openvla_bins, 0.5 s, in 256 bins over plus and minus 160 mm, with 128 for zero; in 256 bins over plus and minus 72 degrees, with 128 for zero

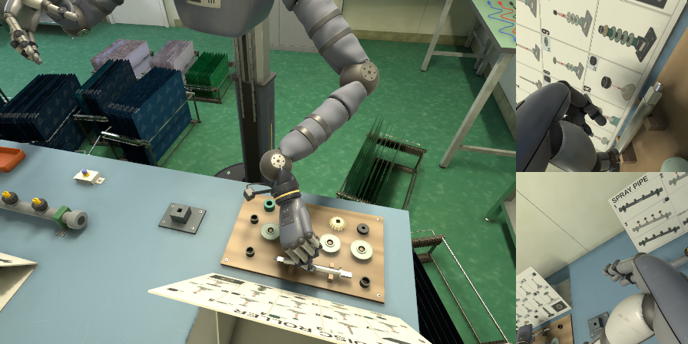R -438 -293 635, 80 60 -2, -59 77 -24, 96, tips 15 -12 123, 21 106 124, 4 106 125, -13 107 122, -28 104 102. L 121 191 665, 62 72 31, 29 -58 76, 19, tips 15 -23 124, 15 -70 125, 6 -43 74, -10 -40 66, -21 -39 60. Base. Camera 676, -4 -69 -73

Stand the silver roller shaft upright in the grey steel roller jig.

128 128 128 128 128 128 255 128 128 128 128 128 128 128 128 128 128 128 128 128 128 128 131 144 141 128 128 128 1 129 122 127 129 135 127 128 128 126 128 128 126 128 128 127 128 128 128
